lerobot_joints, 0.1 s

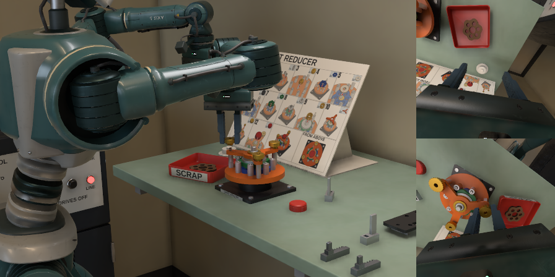R joints 95 -1 -94 81 -84 87 -153, 421 94 122, 1 1 -100, -82 57 0, 24. L joints 113 63 -103 104 -79 94 -120, 442 319 192, 1 0 -100, -34 94 0, 80. Torso joints 390. Base. Camera -191 -1375 554, 34 90 -26, 93 -36 -4
{"right_j1.pos": 95.4, "right_j2.pos": -1.5, "right_j3.pos": -93.8, "right_j4.pos": 80.8, "right_j5.pos": -84.3, "right_j6.pos": 86.6, "right_j7.pos": -153.5, "right_grip.pos": 22, "left_j1.pos": 112.7, "left_j2.pos": 62.9, "left_j3.pos": -103.3, "left_j4.pos": 103.7, "left_j5.pos": -78.9, "left_j6.pos": 94.0, "left_j7.pos": -120.0, "left_grip.pos": 72, "t1.pos": 390.5, "forward.pos": 0.0, "left.pos": 0.0, "turn_left.pos": 0.0}

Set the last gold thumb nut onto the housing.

{"right_j1.pos": 95.3, "right_j2.pos": -1.2, "right_j3.pos": -94.0, "right_j4.pos": 81.2, "right_j5.pos": -84.5, "right_j6.pos": 86.4, "right_j7.pos": -153.8, "right_grip.pos": 15, "left_j1.pos": 112.7, "left_j2.pos": 62.9, "left_j3.pos": -103.3, "left_j4.pos": 103.7, "left_j5.pos": -78.9, "left_j6.pos": 94.0, "left_j7.pos": -120.0, "left_grip.pos": 72, "t1.pos": 390.5, "forward.pos": 0.1, "left.pos": 0.0, "turn_left.pos": 0.0}
